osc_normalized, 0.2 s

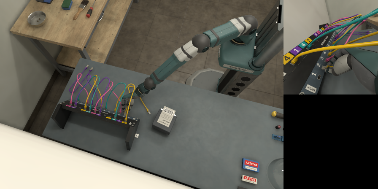R 624 630 911, -1 81 -59, 99 -6 -10, 1, tips 13 35 125, 16 57 126, 7 45 63. Base. Camera 357 938 2090, 16 -34 -93, -95 -30 -5

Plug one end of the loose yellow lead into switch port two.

[0.005, 0.008, 0.007, -0.018, 0.005, 0.010, 1.00, 0.000, 0.000, 0.000, 0.000, 0.000, 0.000, 0.000, 0.000, 0.000, 0.000, 0.000, 0.000]
